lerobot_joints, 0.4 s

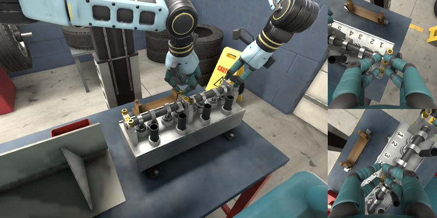R joints 84 11 -97 86 -82 70 -141, 414 73 194, -16 24 -96, 84 55 0, 0, tips 19 -10 129, 19 6 129, -19 13 131, -19 -12 131. L joints 91 45 -108 80 -68 87 142, 462 237 195, -37 -13 -92, -35 94 0, 4, tips 19 9 131, 19 -10 130, -19 -13 131, -19 13 131. Torso joints 803. Base. Camera 796 -202 509, -66 35 -66, 48 88 0
{"right_j1.pos": 83.6, "right_j2.pos": 11.5, "right_j3.pos": -97.4, "right_j4.pos": 85.7, "right_j5.pos": -82.4, "right_j6.pos": 70.0, "right_j7.pos": -141.4, "right_grip.pos": 0, "right_thumb_x.pos": 18.5, "right_thumb_y.pos": -9.6, "right_thumb_z.pos": 129.0, "right_index_x.pos": 18.6, "right_index_y.pos": 6.0, "right_index_z.pos": 128.6, "right_middle_x.pos": -18.6, "right_middle_y.pos": 12.6, "right_middle_z.pos": 130.7, "right_ring_x.pos": -18.6, "right_ring_y.pos": -12.1, "right_ring_z.pos": 130.8, "left_j1.pos": 90.9, "left_j2.pos": 44.7, "left_j3.pos": -107.8, "left_j4.pos": 80.3, "left_j5.pos": -67.8, "left_j6.pos": 86.8, "left_j7.pos": 142.4, "left_grip.pos": 3, "left_thumb_x.pos": 18.5, "left_thumb_y.pos": 9.3, "left_thumb_z.pos": 130.5, "left_index_x.pos": 18.6, "left_index_y.pos": -10.4, "left_index_z.pos": 130.2, "left_middle_x.pos": -18.6, "left_middle_y.pos": -12.8, "left_middle_z.pos": 131.0, "left_ring_x.pos": -18.6, "left_ring_y.pos": 13.0, "left_ring_z.pos": 131.4, "t1.pos": 803.3, "forward.pos": 0.0, "left.pos": 0.0, "turn_left.pos": 0.0}

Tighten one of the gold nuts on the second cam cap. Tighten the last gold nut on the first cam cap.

{"right_j1.pos": 85.1, "right_j2.pos": 14.0, "right_j3.pos": -99.4, "right_j4.pos": 91.7, "right_j5.pos": -88.9, "right_j6.pos": 64.0, "right_j7.pos": -112.1, "right_grip.pos": 0, "right_thumb_x.pos": 18.5, "right_thumb_y.pos": -10.4, "right_thumb_z.pos": 129.6, "right_index_x.pos": 18.6, "right_index_y.pos": 5.8, "right_index_z.pos": 128.3, "right_middle_x.pos": -18.6, "right_middle_y.pos": 6.1, "right_middle_z.pos": 128.1, "right_ring_x.pos": -18.6, "right_ring_y.pos": -5.4, "right_ring_z.pos": 128.1, "left_j1.pos": 90.0, "left_j2.pos": 36.4, "left_j3.pos": -108.6, "left_j4.pos": 72.2, "left_j5.pos": -70.6, "left_j6.pos": 96.2, "left_j7.pos": 119.9, "left_grip.pos": 0, "left_thumb_x.pos": 18.5, "left_thumb_y.pos": 6.0, "left_thumb_z.pos": 128.6, "left_index_x.pos": 18.6, "left_index_y.pos": -5.6, "left_index_z.pos": 127.6, "left_middle_x.pos": -18.6, "left_middle_y.pos": -3.8, "left_middle_z.pos": 127.4, "left_ring_x.pos": -18.6, "left_ring_y.pos": 3.7, "left_ring_z.pos": 127.1, "t1.pos": 803.4, "forward.pos": 0.1, "left.pos": 0.0, "turn_left.pos": 0.0}
